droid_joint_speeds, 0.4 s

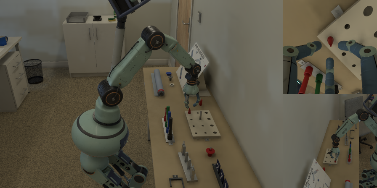R joints -36 25 103 -9 44 94, 377 288 866, 1 0 -100, 62 -79 0, 38, tips 0 -27 146, 23 14 146, -23 13 147. Torso joints 207. Base. Camera 484 -1245 1793, -23 84 -49, 97 26 -1

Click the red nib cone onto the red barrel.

[0.02, 0.15, 0.01, -0.03, -0.16, 0.02, 0.83, 0.000, 0.023, 0.001, -0.017, -0.010, 0.002, 0.019, -0.012, 0.000, 0.000, 0.000, 0.000, 0.000]
